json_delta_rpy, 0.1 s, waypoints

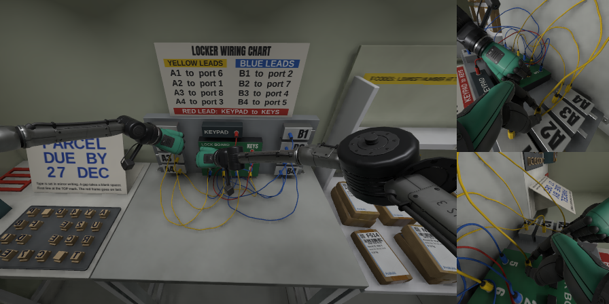R 649 81 120, 74 -1 -67, 1 100 1, 0, tips 15 35 124, 17 56 126, 7 45 63, -10 43 56, -22 42 51. L 651 208 193, 76 21 -62, 5 93 37, 1, tips 17 -35 124, 19 -57 126, 7 -45 63, -10 -43 56, -22 -42 51. Base. Head 0 36. Camera 108 0 609, 78 0 -63, 0 -100 0

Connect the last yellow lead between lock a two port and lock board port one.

{"right": {"position": {"x": 0.6, "y": -1.0, "z": -2.2}, "rotation": {"roll": -0.1, "pitch": 0.0, "yaw": -0.1}, "thumb": {"thumb_x": 0.6, "thumb_y": 16.7, "thumb_z": -5.8}, "index": {"index_x": 2.1, "index_y": -17.6, "index_z": -6.9}, "middle": {"middle_x": 0.0, "middle_y": 0.0, "middle_z": -0.1}, "ring": {"ring_x": -0.1, "ring_y": 0.2, "ring_z": -0.3}, "little": {"little_x": 0.3, "little_y": 0.0, "little_z": 0.0}}, "left": {"position": {"x": -0.3, "y": 0.0, "z": -2.2}, "rotation": {"roll": 0.3, "pitch": -0.9, "yaw": 0.2}, "grip": 0.00, "thumb": {"thumb_x": 0.2, "thumb_y": -17.3, "thumb_z": -5.8}, "index": {"index_x": 0.4, "index_y": 18.2, "index_z": -7.4}, "middle": {"middle_x": 0.0, "middle_y": 0.0, "middle_z": -0.1}, "ring": {"ring_x": -0.1, "ring_y": -0.2, "ring_z": -0.1}, "little": {"little_x": 0.3, "little_y": 0.0, "little_z": -0.1}}, "base": {"forward": 0.2, "left": 0.4, "turn_left": 0.0}, "head": {"pan": 1.0, "tilt": 0.1}}
